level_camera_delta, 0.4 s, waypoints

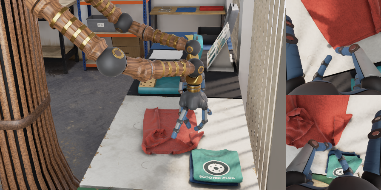R 198 809 1533, -1 100 0, 76 0 -65, 18, tips 0 -19 176, 144 0 159, 0 18 175, -143 0 160. L 237 823 1889, 0 100 0, -98 0 -22, 23, tips 0 22 177, 145 0 159, 0 -20 176, -143 0 160. Base. Camera 911, -1 39 92, 100 3 0

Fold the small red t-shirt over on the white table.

R516545490501494499499t500503500i499500500m500496499r500500501 L503539497500500500507t500503502i501500500m500496503r497500498 B500500500
